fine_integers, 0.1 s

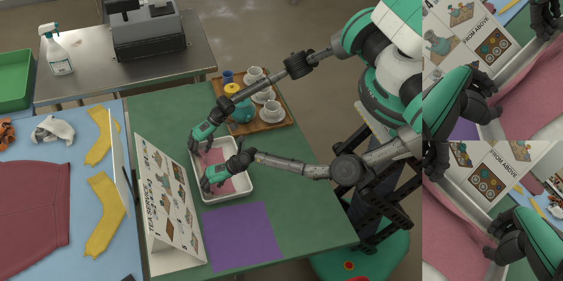R 642 -233 41, 13 6 -99, 96 24 14, 25, tips 15 27 124, 21 66 125, 4 67 125, -13 67 122, -28 69 109. L 635 -56 44, 14 -4 -99, -96 23 -15, 25, tips 15 -27 124, 21 -67 125, 4 -66 125, -13 -66 121, -27 -69 109. Base. Camera 759 861 1282, -10 -67 -73, -97 22 -7
64220,-23284,4067,18898,24209,1932,2455,1473,2691,12399,2102,6618,12515,409,6674,12477,-1270,6695,12162,-2780,6871,10942,63475,-5601,4370,-18837,24008,-1848,2461,1499,-2681,12422,2133,-6666,12524,402,-6618,12510,-1288,-6640,12121,-2746,-6883,10891,0,0,0

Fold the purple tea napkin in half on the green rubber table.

64240,-23291,4424,18896,24208,1935,2466,1478,2722,12407,2110,6668,12498,398,6721,12458,-1268,6693,12119,-2773,6880,10940,63496,-5609,4629,-18838,24009,-1849,2499,1496,-2742,12405,2136,-6658,12525,403,-6549,12506,-1275,-6612,12143,-2722,-6898,10879,0,0,2
